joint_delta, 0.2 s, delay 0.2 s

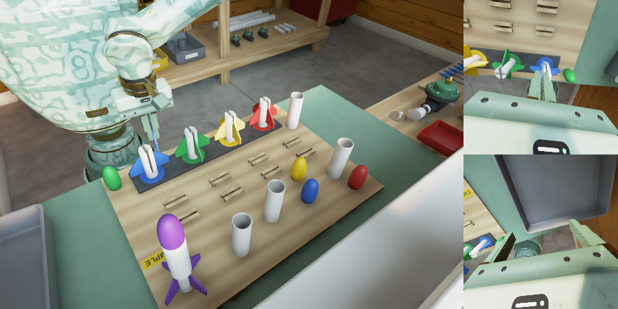R joints 115 51 -101 106 -114 108 -161, 478 -254 249, 0 0 -100, 0 -100 0, 110. L joints 123 30 -118 121 124 -79 108, 394 114 192, 0 1 -100, 2 -100 -1, 3. Torso joints 306. Base. Camera 910 68 620, -63 30 -71, 43 90 1

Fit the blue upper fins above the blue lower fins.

R500501500500500500500500 L500462498489497528581497 B500500500
